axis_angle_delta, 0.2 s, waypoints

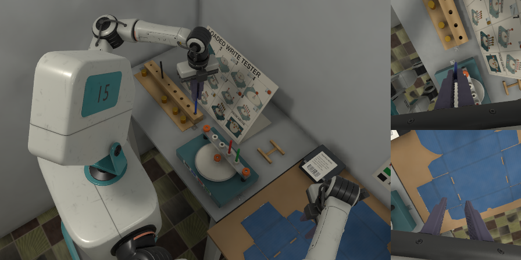R 497 -349 1040, 1 1 -100, -43 -90 -1, 40. L 469 214 1073, 0 1 -100, 98 -18 0, 7. Base. Camera 41 -422 1997, 31 46 -83, 85 -53 2

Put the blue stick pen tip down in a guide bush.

right position: 0.0 0.0 0.0; rotation: 0.97 0.23 0.03 0.1
left position: 0.5 -5.1 0.6; rotation: -0.93 -0.35 -0.10 0.3; gripper: 0.6
